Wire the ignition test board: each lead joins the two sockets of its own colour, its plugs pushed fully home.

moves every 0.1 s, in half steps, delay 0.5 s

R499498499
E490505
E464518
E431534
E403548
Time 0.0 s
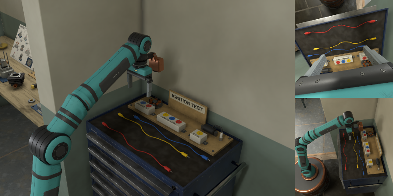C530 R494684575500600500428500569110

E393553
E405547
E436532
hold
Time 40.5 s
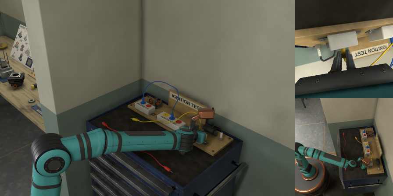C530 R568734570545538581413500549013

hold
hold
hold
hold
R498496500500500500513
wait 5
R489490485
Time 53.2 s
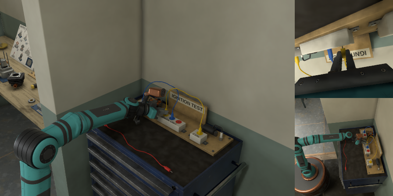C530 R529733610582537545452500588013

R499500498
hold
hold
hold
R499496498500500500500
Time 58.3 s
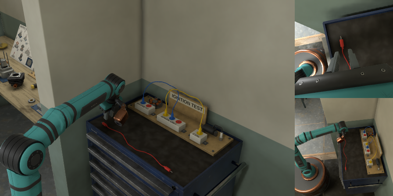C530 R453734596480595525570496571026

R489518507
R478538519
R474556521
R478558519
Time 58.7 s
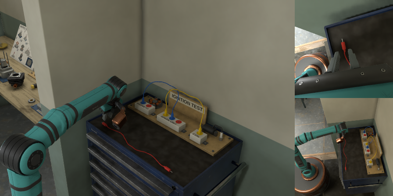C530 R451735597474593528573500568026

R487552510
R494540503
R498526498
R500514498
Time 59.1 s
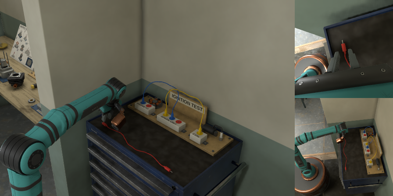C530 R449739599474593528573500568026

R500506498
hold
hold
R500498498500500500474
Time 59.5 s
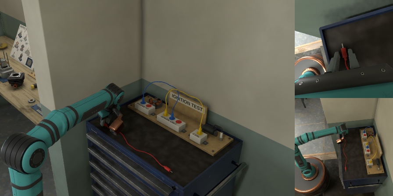C530 R447747601474593527573500568026

hold
hold
hold
hold
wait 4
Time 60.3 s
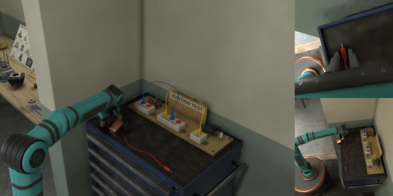C530 R447749601474593528573500568026

hold
R502488498499494492500
R506478499498488484500
R514464502495480472500
R523454507495476466500
R534452510493472461500
R542450515495470460500
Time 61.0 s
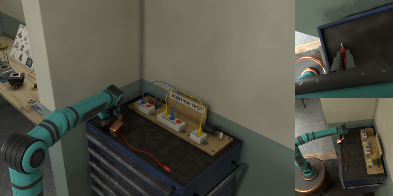C530 R447749601474593528573500568012

R547454520495470460500
R552456523495470459500
R556458526494472460500
R562460529494470459500
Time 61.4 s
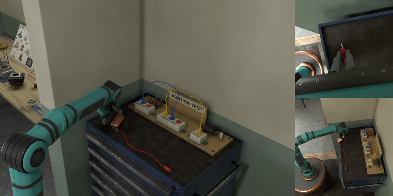C530 R449745601483596523566493575012

R562464531494470459500
R565464532495470458500
R567466532495472457500
R567468533495472459500
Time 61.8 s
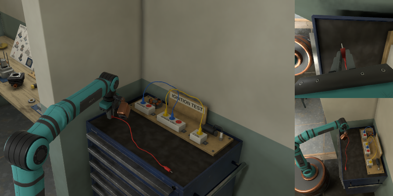C530 R456737604501598519550483585012

R569470535495470458500
R568470535494470458500
R569474535494470458500
R569474537494470460500
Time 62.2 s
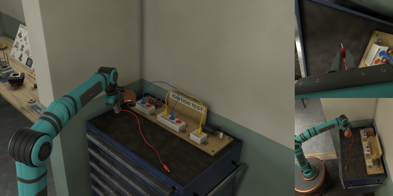C530 R466732610520596517530477593012

R570476536496470459500
R568478537495470459500
R567480535495470459500
R566484536495470459500
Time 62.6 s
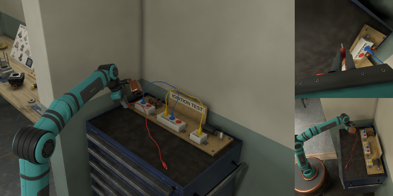C530 R476728615536591518512476596012

R563486536495470459500
R561486533495470459500
R554490530496472461500
R549492527496472463500
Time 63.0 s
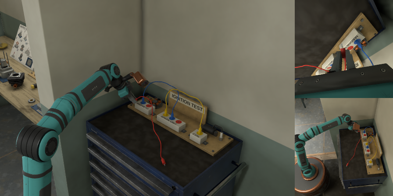C530 R487724621553582523490479597012

R539496521497478468500
R527498515497482475500
R517498508
R508498502500494493500
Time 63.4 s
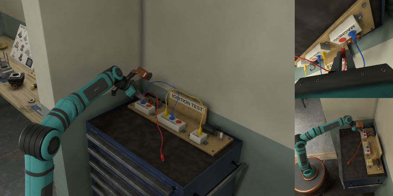C530 R499722628567568531468489594012

hold
R501498497
hold
hold
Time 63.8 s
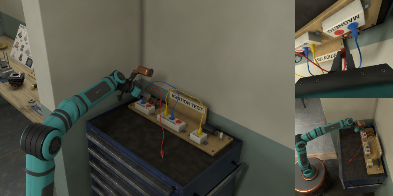C530 R506721632573556539454498589012

hold
hold
hold
hold
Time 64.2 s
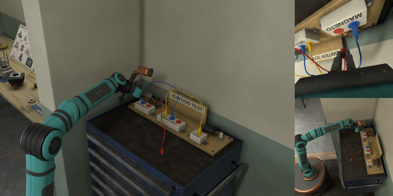C530 R507721633574553541452500588012

R499512496503500491500
R497526495508500483500
R496536493512500475500
R493536493513500477500
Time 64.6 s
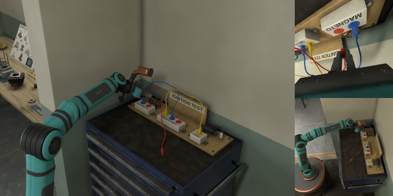C530 R507721633574553541452500588012

R494532495510500483500
R495526496507498490500
R498522497
R500518497
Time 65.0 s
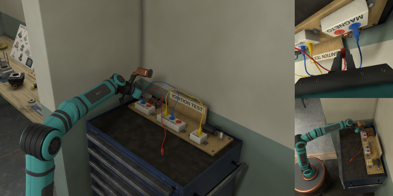C530 R507723633576550541452500588012

R500518497500500500500
R500518497
R500520497
R500522497
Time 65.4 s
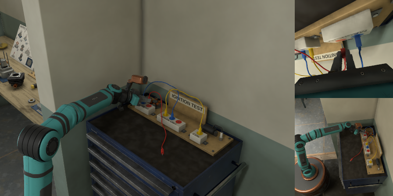C530 R506729632581539544452500588012

R500518497
R500520497
hold
R500510497
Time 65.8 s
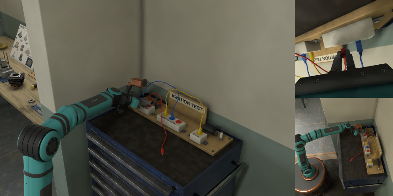C530 R506732632581538545452500588012

R500506497
R500500497
hold
hold
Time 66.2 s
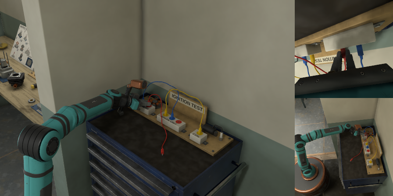C530 R506734632581537545452500588012

hold
R500496497500500500500
hold
hold
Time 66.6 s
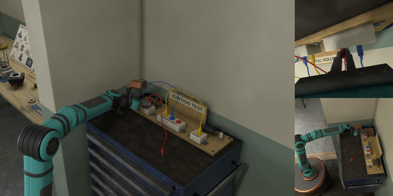C530 R506734632581537545452500588012

hold
R499496496500500500514
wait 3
R499498498
hold
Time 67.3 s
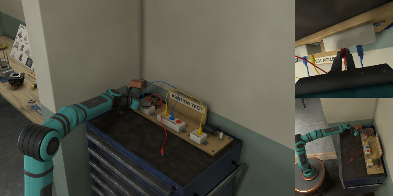C530 R506734632581538545452500588012

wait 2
R487488489
R474482481498500501500
R467476474491494504500
R468476472480488509500
R476476463472482515500
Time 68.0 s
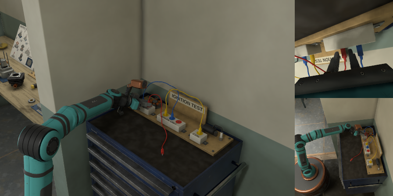C530 R506734632581538545452500588026

R483476454466478518500
R492478443463476520500
R496478437460474519500
R503482432459472521500
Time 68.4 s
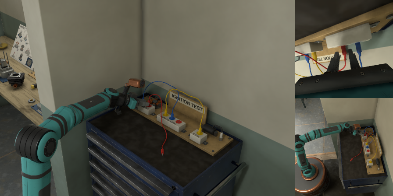C530 R503732631581539544451501587026

R507484428459472521500
R512486423461472521500
R514488420461472521500
R518490418460474519500
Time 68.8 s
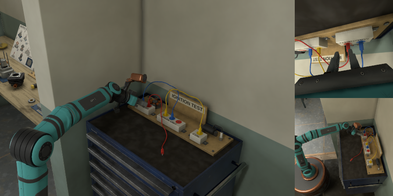C530 R500729623571555544440513579026

R520492420458474520500
R524494417460474519500
R525496417459474521500
R526496415460474520500
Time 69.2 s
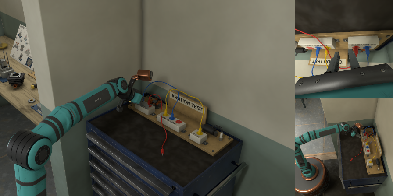C530 R501727611557572539427521565026

R529496414459474521500
R529496415459474520500
R530498416458474520500
R530502417459474520500
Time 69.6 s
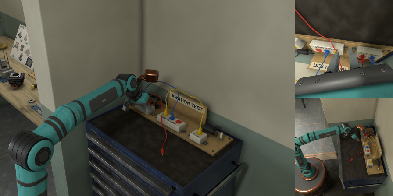C530 R504726600545584530418526551026

R529502417458474519500
R527504419458474520500
R528506420459476520500
R529510426458476520500
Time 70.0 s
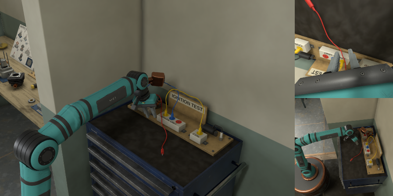C530 R509725587531594516409525532026

R526512429459476519500
R522514438462476518500
R516516445463478518500
R510516458468480514500
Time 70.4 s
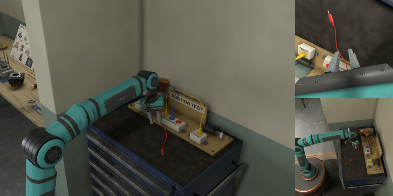C530 R514726572518598495402518510026

R506514471474486512500
R502508483485490507500
R500502492
hold
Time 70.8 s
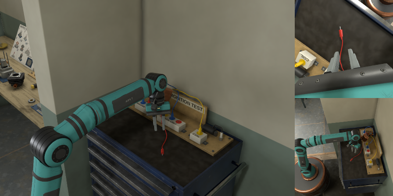C530 R518728562510597478401509495026

hold
hold
R502508487500510500500
R504518475499520498500
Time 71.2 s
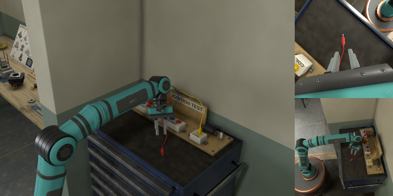C530 R520731557506593464401500485026

R506532462499532499500
R505540456500538500500
R505546457500542500500
R504550461500542500500
R501548473500536500500
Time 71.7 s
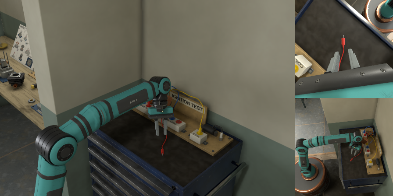C530 R520732556505593463401500486026

R500546483500528500500
R499540490
R500532496501508498500
R498524499
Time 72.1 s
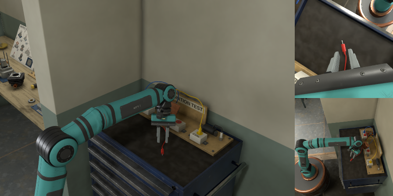C530 R521737550498593462400500504026

R498514499
hold
R498502499
hold
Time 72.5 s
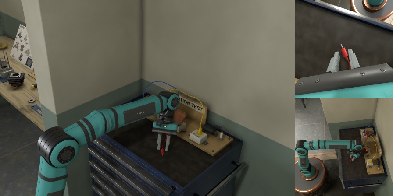C530 R522746546491593463402500522026

R498500499499500502474
hold
hold
hold
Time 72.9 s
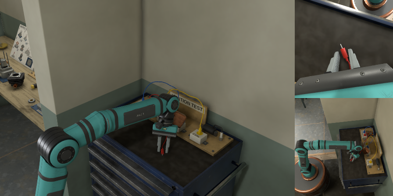C530 R522749546492593464403500523026

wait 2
R499488502506502496500
R501476507517502493500
R506458516530504488500
R508444526541506486500
R515440535547506483500
R519442544548506484500
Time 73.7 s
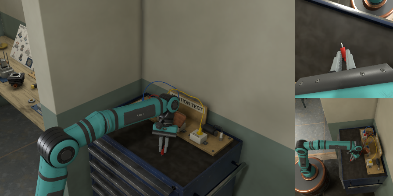C530 R522749547492593464403500523013

R522444553548506484500
R526448559547506482500
R529450563547506482500
R530452565549506483500
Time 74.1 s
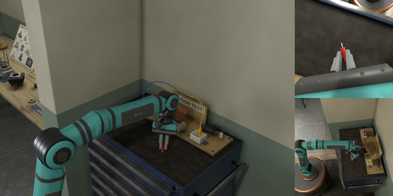C530 R523744549496597476403502525013

R532454567551506483500
R532458570549506484500
R533462573548508484500
R535466574548508482500
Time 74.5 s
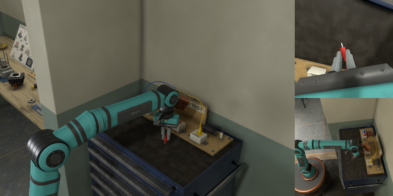C530 R526736555503600499404503528013

R535468575550506483500
R535472573549506481500
R533476572550506483500
R533480569548506482500
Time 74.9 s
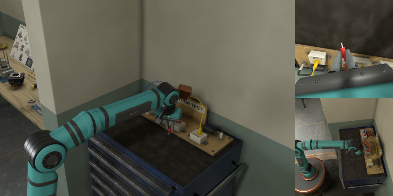C530 R531729566513596525405504532013

R531484566546506483500
R527490557543506485500
R522494547538506487500
R515498534529504489500
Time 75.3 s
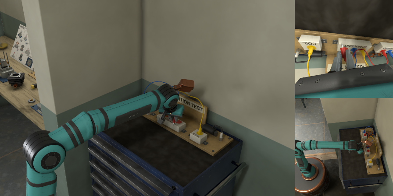C530 R537723580524582552407503537013

R509498519519504493500
hold
hold
hold
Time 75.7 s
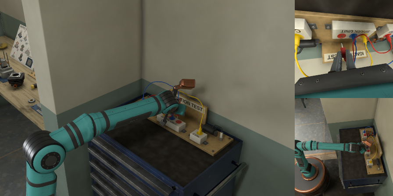C530 R543721591532564570409501541013

hold
hold
hold
hold
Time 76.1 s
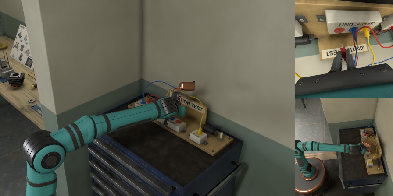C530 R545721595537553577410500543013

R496498500
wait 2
R496510498508498494500
R494526496518498491500
R494536494524500489500
R494538492524500489500
R496532492518500491500
R498528494
R498522498
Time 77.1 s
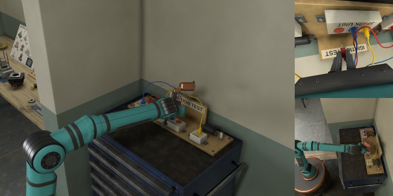C530 R545721595537552577410500543013

R498518500
R498518500
R498518500
R498520498
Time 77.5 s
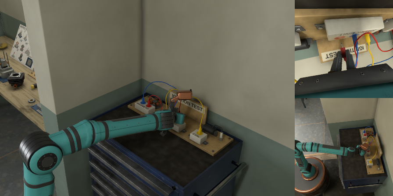C530 R544727594539539583410500543013

R498522500
R498520500
R498520500
R498516500498500502500
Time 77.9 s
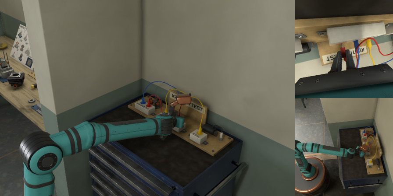C530 R544731594540537584410500543013

R498510500
R498506500
R498502500
R498500500
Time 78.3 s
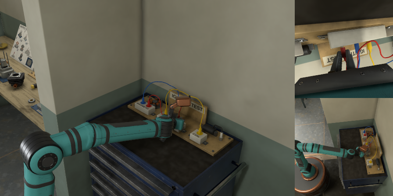C530 R544733594540536584410500543013

hold
hold
hold
R498496498500500500500
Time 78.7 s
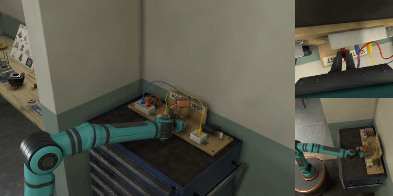C530 R544734594540536584410500543013

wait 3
R498496498500500500513
hold
hold
R498498500
hold
